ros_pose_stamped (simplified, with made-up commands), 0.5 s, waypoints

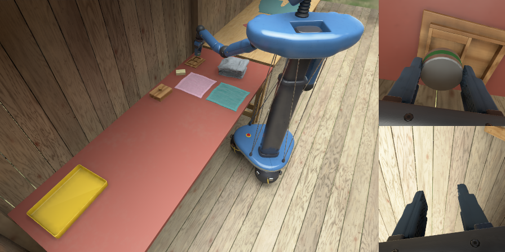R 378 -329 734, 15 -6 -99, 31 95 -1, 44. L 564 620 890, 6 10 -99, -85 53 0, 55. Base. Camera -1462 639 2055, 69 3 -73, 1 -100 -3
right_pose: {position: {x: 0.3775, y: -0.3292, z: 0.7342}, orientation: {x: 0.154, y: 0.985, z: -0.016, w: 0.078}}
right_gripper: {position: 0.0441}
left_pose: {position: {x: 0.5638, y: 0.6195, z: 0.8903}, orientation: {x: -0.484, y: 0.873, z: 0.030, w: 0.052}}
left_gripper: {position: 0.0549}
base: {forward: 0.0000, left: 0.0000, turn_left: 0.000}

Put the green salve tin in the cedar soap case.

right_pose: {position: {x: 0.3776, y: -0.3292, z: 0.7342}, orientation: {x: 0.154, y: 0.985, z: -0.016, w: 0.078}}
left_pose: {position: {x: 0.5641, y: 0.6279, z: 0.8583}, orientation: {x: -0.488, y: 0.871, z: 0.030, w: 0.052}}
left_gripper: {position: 0.0491}
base: {forward: -0.0001, left: 0.0001, turn_left: 0.000}
